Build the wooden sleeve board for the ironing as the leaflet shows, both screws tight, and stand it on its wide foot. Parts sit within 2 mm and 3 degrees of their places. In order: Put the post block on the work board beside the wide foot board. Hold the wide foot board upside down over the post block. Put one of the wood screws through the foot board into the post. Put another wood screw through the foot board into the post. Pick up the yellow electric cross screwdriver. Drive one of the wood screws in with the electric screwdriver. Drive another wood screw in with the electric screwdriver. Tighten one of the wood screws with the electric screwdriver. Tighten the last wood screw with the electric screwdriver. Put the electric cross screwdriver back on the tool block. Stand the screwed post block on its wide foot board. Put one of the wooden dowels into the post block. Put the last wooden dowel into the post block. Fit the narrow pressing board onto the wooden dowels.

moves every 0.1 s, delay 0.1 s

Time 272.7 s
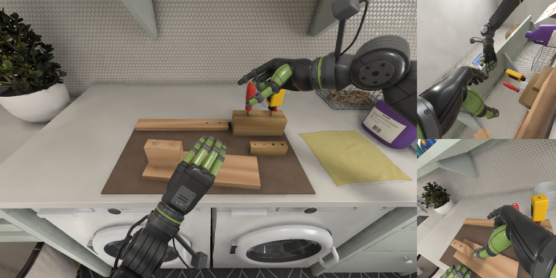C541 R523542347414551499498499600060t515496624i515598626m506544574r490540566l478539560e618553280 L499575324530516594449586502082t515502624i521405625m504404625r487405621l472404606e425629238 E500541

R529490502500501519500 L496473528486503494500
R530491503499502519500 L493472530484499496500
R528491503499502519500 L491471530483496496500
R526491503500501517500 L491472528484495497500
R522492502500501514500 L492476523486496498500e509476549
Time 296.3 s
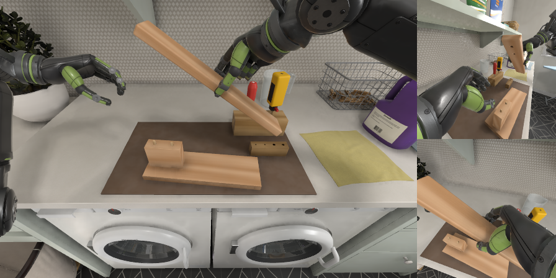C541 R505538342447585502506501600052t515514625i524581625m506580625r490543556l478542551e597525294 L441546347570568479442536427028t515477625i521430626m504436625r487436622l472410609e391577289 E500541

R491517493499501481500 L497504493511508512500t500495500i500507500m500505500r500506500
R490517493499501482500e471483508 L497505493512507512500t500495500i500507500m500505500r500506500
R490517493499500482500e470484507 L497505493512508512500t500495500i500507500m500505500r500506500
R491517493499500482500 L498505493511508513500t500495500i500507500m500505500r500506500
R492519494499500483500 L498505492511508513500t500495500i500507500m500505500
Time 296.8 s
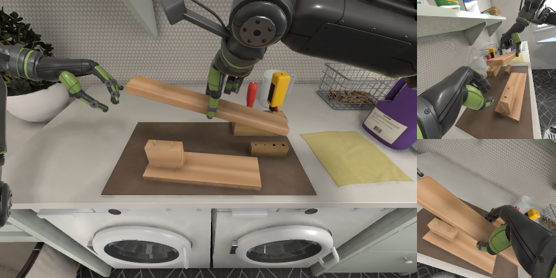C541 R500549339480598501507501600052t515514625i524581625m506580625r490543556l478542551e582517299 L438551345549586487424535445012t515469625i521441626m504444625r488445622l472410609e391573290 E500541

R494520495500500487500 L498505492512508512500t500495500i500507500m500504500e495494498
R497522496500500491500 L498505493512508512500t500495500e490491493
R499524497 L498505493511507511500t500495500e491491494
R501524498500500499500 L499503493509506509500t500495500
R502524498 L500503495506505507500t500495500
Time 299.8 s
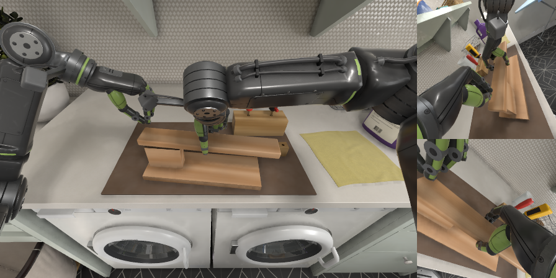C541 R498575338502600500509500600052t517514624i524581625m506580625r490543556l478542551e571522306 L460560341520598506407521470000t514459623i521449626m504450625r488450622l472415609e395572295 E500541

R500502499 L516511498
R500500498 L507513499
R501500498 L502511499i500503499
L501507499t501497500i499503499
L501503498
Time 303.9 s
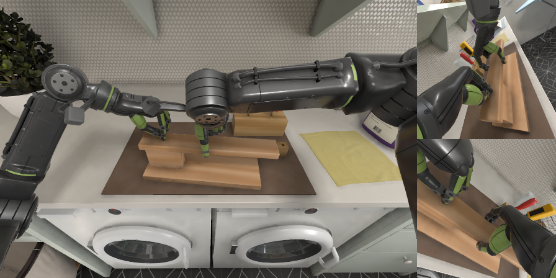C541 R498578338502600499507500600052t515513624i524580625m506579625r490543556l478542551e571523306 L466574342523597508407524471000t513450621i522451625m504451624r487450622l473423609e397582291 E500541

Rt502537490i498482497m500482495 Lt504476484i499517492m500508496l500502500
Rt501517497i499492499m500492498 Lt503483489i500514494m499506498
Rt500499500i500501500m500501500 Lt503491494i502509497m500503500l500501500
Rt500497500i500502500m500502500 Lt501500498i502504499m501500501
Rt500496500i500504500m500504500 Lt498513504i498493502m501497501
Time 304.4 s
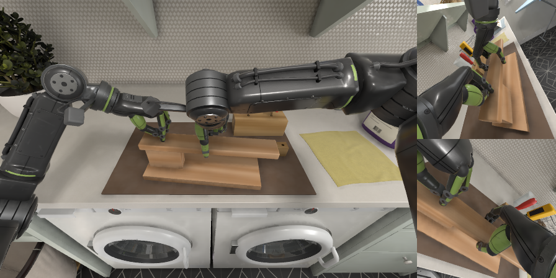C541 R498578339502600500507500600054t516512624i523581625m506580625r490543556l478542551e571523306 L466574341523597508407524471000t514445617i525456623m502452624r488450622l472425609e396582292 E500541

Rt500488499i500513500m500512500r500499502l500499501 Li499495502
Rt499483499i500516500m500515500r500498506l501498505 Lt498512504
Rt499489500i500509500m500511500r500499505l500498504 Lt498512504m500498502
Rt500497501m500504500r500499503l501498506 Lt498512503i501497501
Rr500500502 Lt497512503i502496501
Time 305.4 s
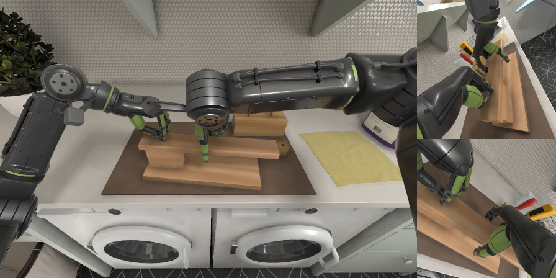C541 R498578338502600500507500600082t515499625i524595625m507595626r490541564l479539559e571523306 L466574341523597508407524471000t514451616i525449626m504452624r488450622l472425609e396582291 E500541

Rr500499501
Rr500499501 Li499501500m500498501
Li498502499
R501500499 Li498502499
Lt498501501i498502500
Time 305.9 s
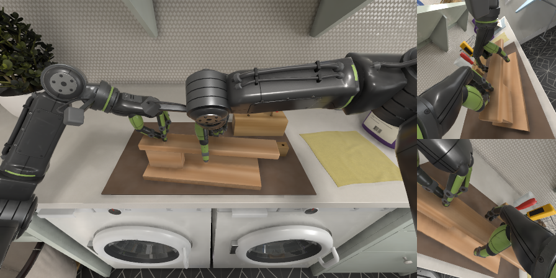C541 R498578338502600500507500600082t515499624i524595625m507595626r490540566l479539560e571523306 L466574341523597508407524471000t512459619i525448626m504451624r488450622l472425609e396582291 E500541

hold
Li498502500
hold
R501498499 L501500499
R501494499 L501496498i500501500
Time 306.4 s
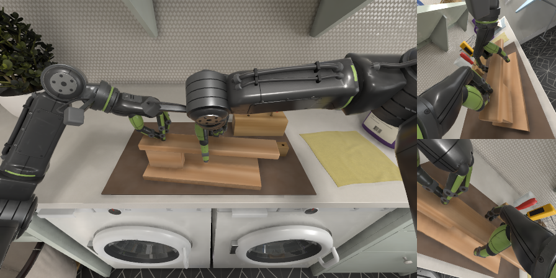C541 R498578338502600500507500600082t515499624i524595625m507595626r490540566l479539560e571523306 L466574341523597508407524471000t512459619i522451625m504451624r488450622l472425609e396582291 E500541

R501489499 L502491498i500501500
R501482499 L502481498
R503476498 L500474497t498507501i499498500l500501500
R508471496 L495470495t498509501l500505500
R516469492 L487469493t499513501i500486500m499485501r500484501l500508500
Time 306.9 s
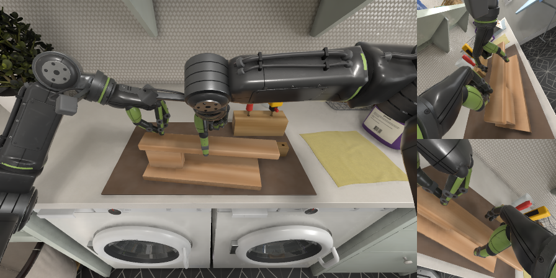C541 R498570338502600500507500600082t515499624i524595625m507595626r490540566l479539560e573519304 L465566341523597507407524471000t510462620i521451625m503450625r488450622l472426609e397576294 E500541

R526469489 L477468490t501519502i500473502m500475501r500479500l500497500
R532470486e529488483 L470469488t502515502i500479500m500478500r500483500
R534473485e530490482 L468472487t502510502i500487500m501488499r500490499
R530477487e526494484 L471476488t502503501r500494499
R522484491 L479483492t502500501
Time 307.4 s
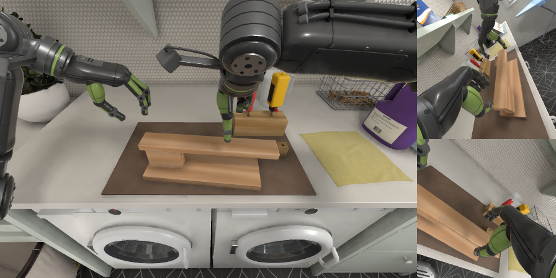C541 R513555332502600500507500600082t515499624i524595625m507595626r490540566l479539560e587514295 L451550335523597508408524471041t511482623i521427626m504426625r487429622l472424609e390568292 E500541

R513490495 L488490495t502499501r500497500
R506496498 L495496498500500500500
hold
L501499499t501499500
hold
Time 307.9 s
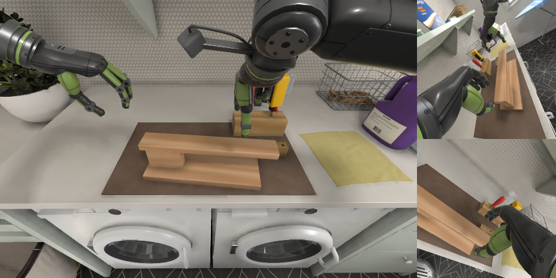C541 R517551331502600500507500600082t515499624i524595625m507595626r490540566l479539560e590514293 L446547334523597508408524471041t513482624i521426626m504426625r487425622l472424609e389566291 E500541

Lt502499501
hold
hold
hold
hold
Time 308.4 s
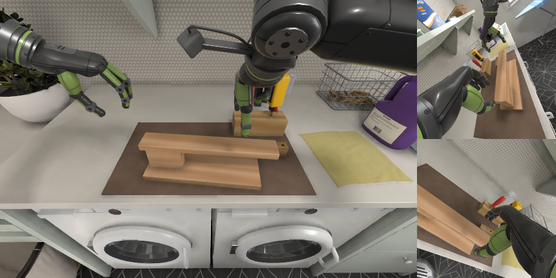C541 R517551330502600500507500600082t515499624i524595625m507595626r490540566l479539560e590514293 L446547334523597508408524471040t515481625i521426626m504426625r487425622l472424609e389566291 E500541

hold
hold
hold
hold
hold
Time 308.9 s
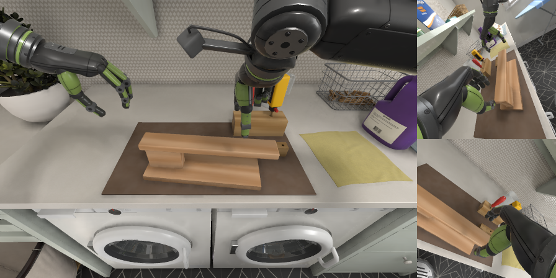C541 R517551330502600500507500600082t515499624i524595625m507595626r490540566l479539560e590514293 L446547334523597508408524471040t515480625i521426626m504426625r487425622l472424609e389566291 E500541

done
